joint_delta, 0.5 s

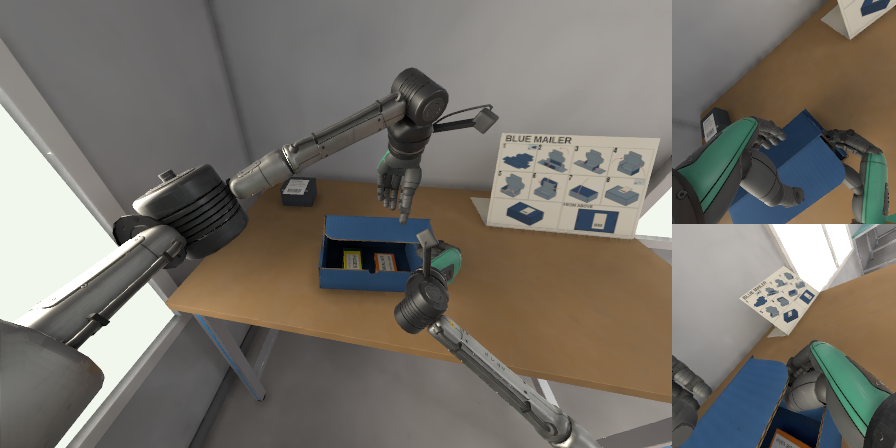R joints 29 27 -51 117 -35 -86 148, 551 -110 120, 90 29 -33, 30 -95 0, 0, tips 18 40 124, 20 52 125, 3 52 124, -12 49 120, -27 50 109. L joints 92 8 -67 74 61 -101 60, 540 -42 213, -28 -1 -96, -96 -3 28, 76, tips 15 -1 124, 21 -93 126, 4 -92 125, -13 -93 122, -27 -94 107. Torso joints 271. Base. Camera 130 17 479, 78 15 -61, 18 -98 -2

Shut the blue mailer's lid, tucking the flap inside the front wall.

R500501500496506503498500t504531484i499479490m501494496r500500500l491501500 L503534459526534524530501i500500500m500500500r500500500 T499 B500500500
